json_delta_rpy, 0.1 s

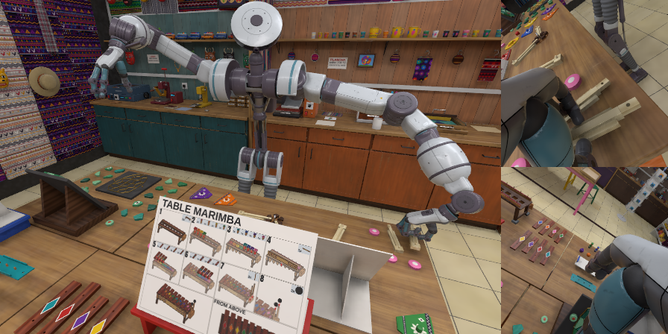R 558 -412 1378, 0 0 -100, 100 0 0, 119, tips 21 -14 152, 30 130 154, 6 130 155. L 313 816 823, -1 0 -100, -1 100 0, 11, tips 24 -36 132, 26 -79 134, 8 -55 87. Base. Camera 1330 491 1536, -84 -34 -43, -37 93 1

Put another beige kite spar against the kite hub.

{"left": {"position": {"x": 14.5, "y": -14.3, "z": 16.4}, "rotation": {"roll": -0.1, "pitch": 0.4, "yaw": 2.8}, "grip": 0.00, "index": {"index_x": -0.1, "index_y": 1.1, "index_z": 0.2}, "middle": {"middle_x": 0.0, "middle_y": -0.1, "middle_z": -2.2}}}
